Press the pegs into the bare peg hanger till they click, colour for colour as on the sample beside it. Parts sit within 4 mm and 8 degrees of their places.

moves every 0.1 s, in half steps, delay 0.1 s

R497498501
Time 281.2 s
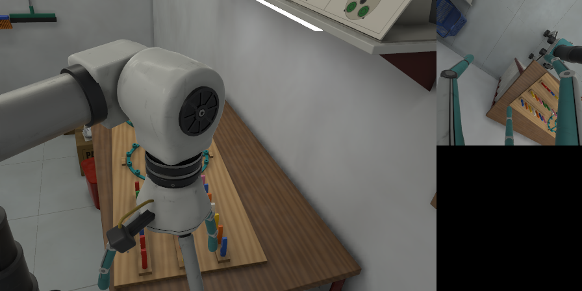C533 R491611329500600500455500589175t500404700i583548700m417548700e410549285

B500503499
B500511496
R495496504 B500523491
B499535486
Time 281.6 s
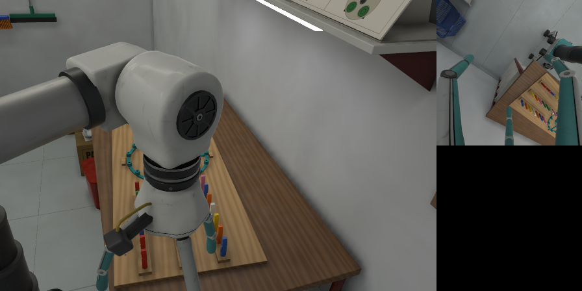C533 R489612329500600500456499590175t500404700i583548700m417548700e409549286

B499545483
B499553480
B500559477
B500563475
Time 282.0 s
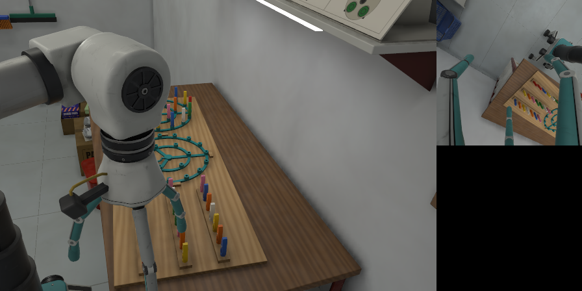C533 R474612341500600500461500592175t500404700i583548700m417548700e394549300

B500566473
B500566473
B500564474
B500561476
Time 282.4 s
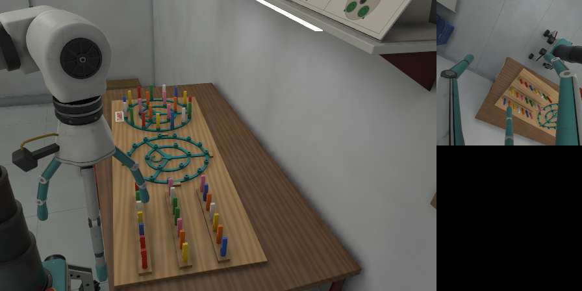C533 R455611358500600500468500595175t500404700i583548700m417548700e372549323

B500556478
B500549481
B499540484
B499529488
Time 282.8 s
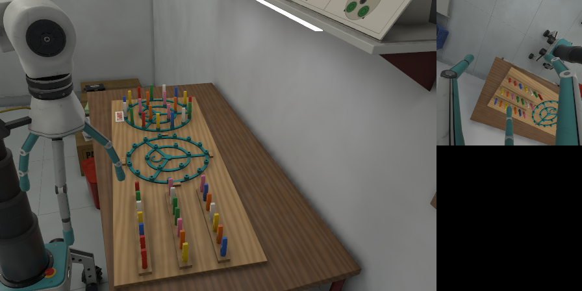C533 R440611373500600500474500597175t500404700i583548700m417548700e355549344

B500518493
B500508497
hold
hold
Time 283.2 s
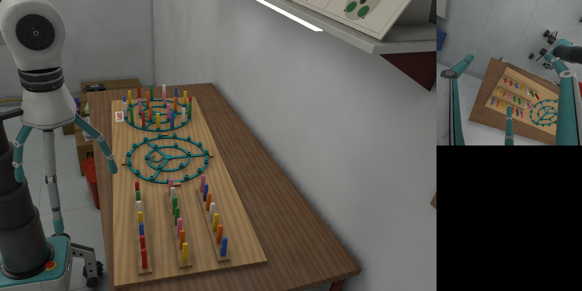C533 R437611377500600500476500597175t500404700i583548700m417548700e348549352

hold
hold
hold
R496492511
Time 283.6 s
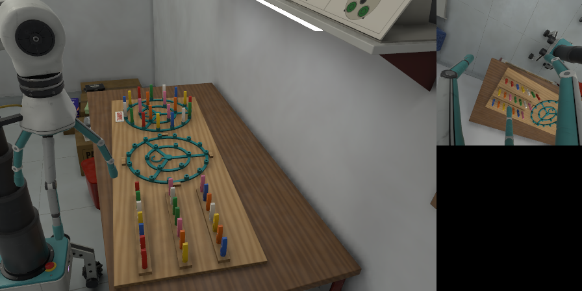C533 R437612376500600500476500597175t500404700i583548700m417548700e348549352

hold
hold
hold
hold
Rt500508500i493496500m507496500
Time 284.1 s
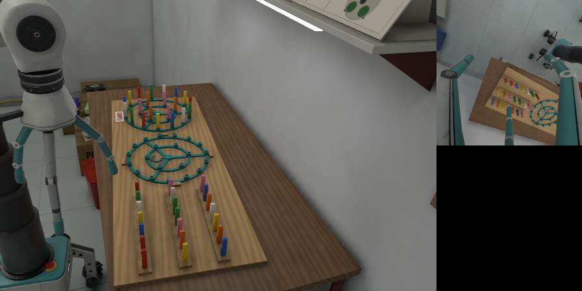C533 R437611377500600500476500597175t500404700i583548700m417548700e349549352

Rt500524505i478487506m522487506
Rt500533507i471483507m529483507
Rt500533505i471483505m529483505
Rt500533502i471483502m529483502
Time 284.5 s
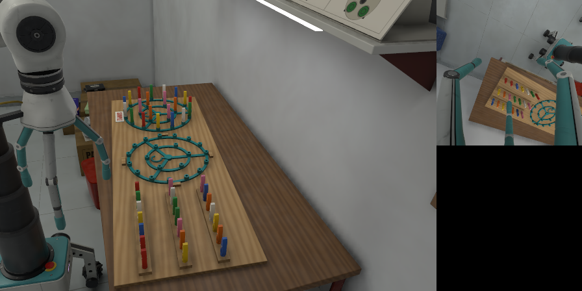C533 R437611377500600500476500597133t500427704i564537705m436537705e349549352

Rt500529499i474485499m526485499
Rt500523497i479488497m521488497
Rt500516496i486492496m514492496
Rt500513495i490494495m510494495
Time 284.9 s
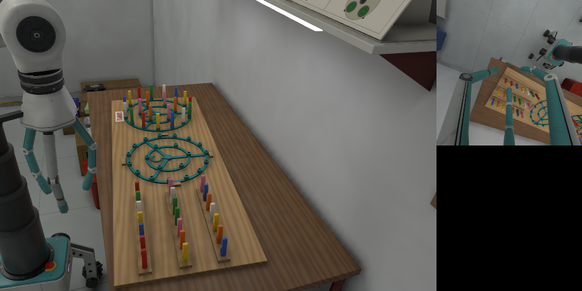C533 R437611377500600500476500597054t500467705i529517705m471517705e349549352

Ri492496496m508496496
hold
Rt500501499
hold
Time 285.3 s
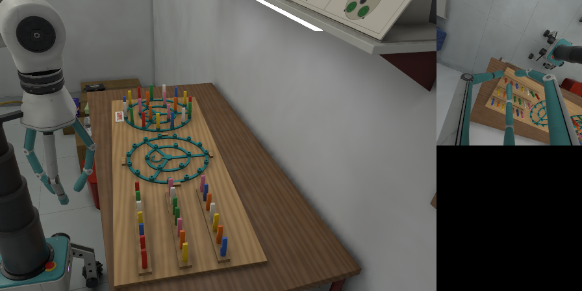C533 R437611377500600500476500597028t500480700i518510700m482510700e349549352

hold
hold
hold
R495494504
R494494506
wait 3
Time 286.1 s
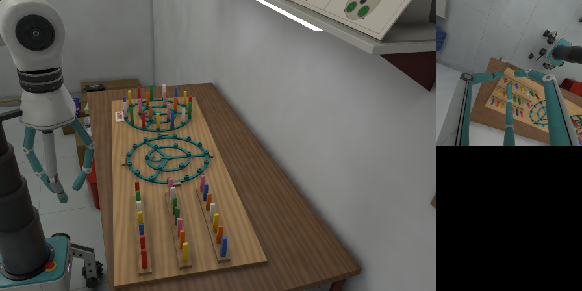C533 R436611377500600500476500597028t500480700i517510700m483510700e348549352

R500500504
R512512512
R528528523
R549550535
R566568546
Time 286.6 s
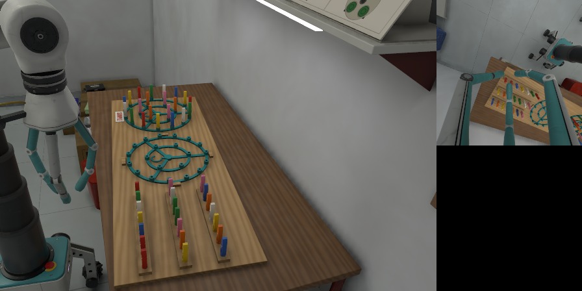C533 R438613378500600500476500597028t500480700i517510700m483510700e350550352

R573582550
R574592552
R570598550
R565602547
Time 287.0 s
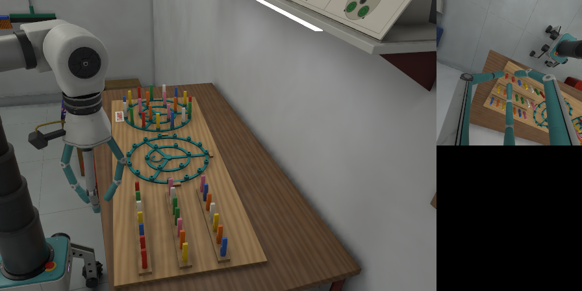C533 R449625385499600500476500597027t500480700i517510700m483510700e363556353

R560606544
R553610540
R547614534
R537618528
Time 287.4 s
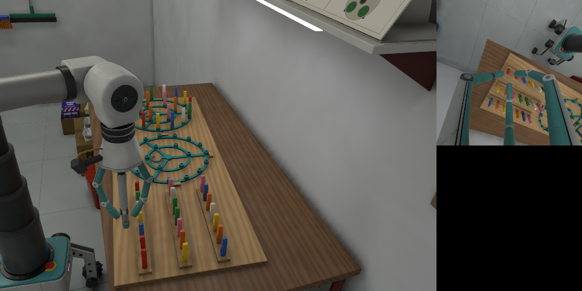C533 R460642392499600500476500597027t500480699i517510700m483510700e375565356

R525606521
R514590515
R507568509
R501550505
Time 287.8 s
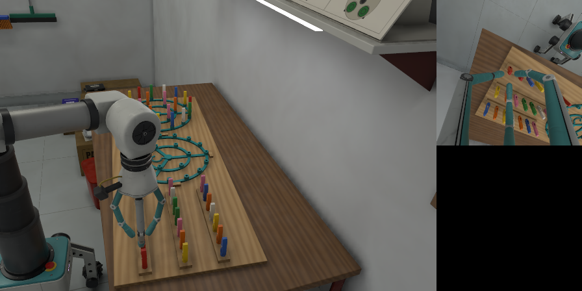C533 R465660396499600500476500597027t500480699i517510700m483510700e382573359

R500534504
R499520502
hold
hold
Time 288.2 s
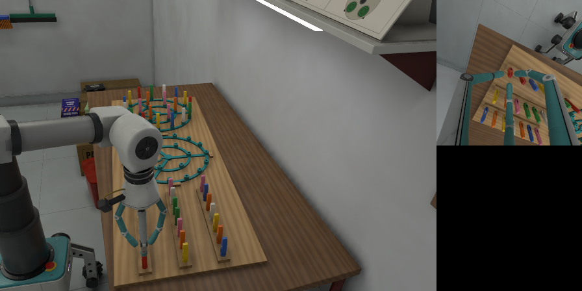C533 R466667396500600500476500597027t500480699i517510700m483510700e383575360

hold
hold
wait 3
R497514501500498500500
R497528501500496500500
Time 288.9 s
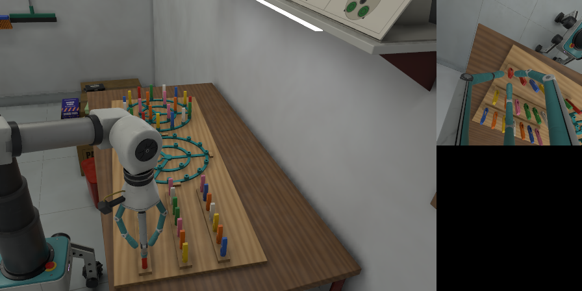C533 R466668396500600500476500597027t500480699i517510700m483510700e383575360

R497536501
R497532501
hold
R496510502
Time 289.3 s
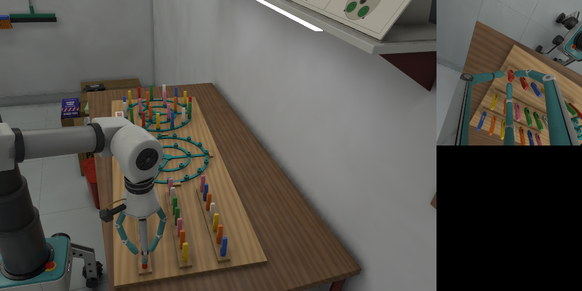C533 R466673396500600500474500597027t500480700i517510700m483510700e384577361

hold
hold
R499496502
hold
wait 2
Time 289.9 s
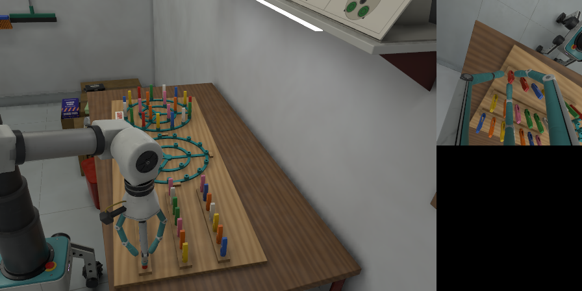C533 R466674396500600500474500597027t500480699i517510700m483510700e384578361

Ri493495498m507495498
hold
Ri493496499m507496499
Ri494497499m506497499
Ri493497499m507497499
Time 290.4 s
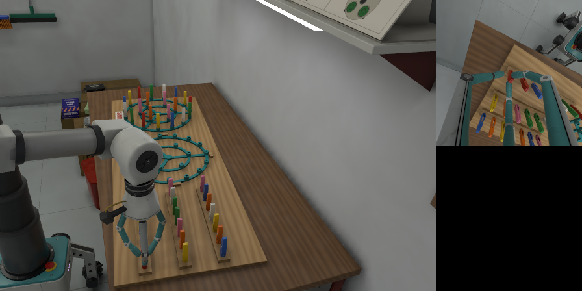C533 R466674396500600500474500597017t500480700i511506698m489506698e384578361

Ri492497498m508497498
Ri493499498m507499498
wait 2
R497478501
R497456501
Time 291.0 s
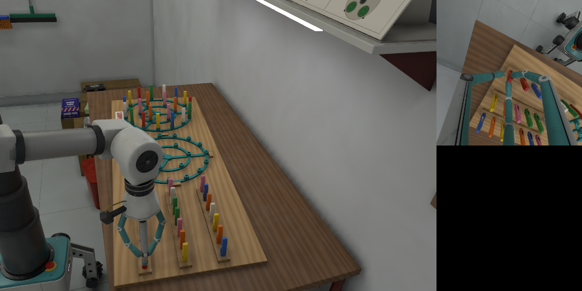C533 R466674396500600500474500597016t500480700i510504699m490504699e384578361

R498422503
R496398511
R491386539
R484394567
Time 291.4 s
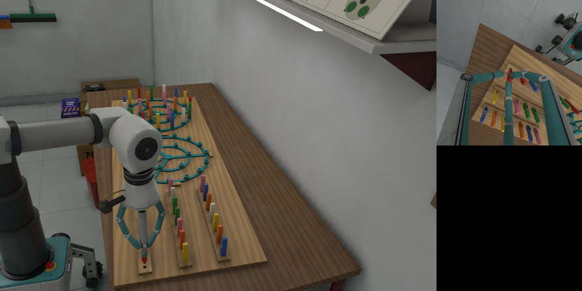C533 R466665396500600500474500597016t500480700i510504699m490504699e383575360

R478422601e523500511
R474454624e536512518
R473478637
R472492643
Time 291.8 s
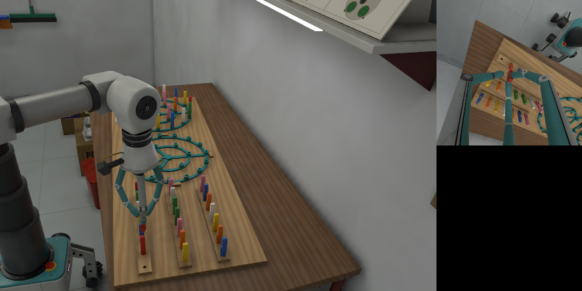C533 R464651409500600500474500597016t500480700i510504699m490504699e385574361

R473496644
R472496646
R472496646
R471498645
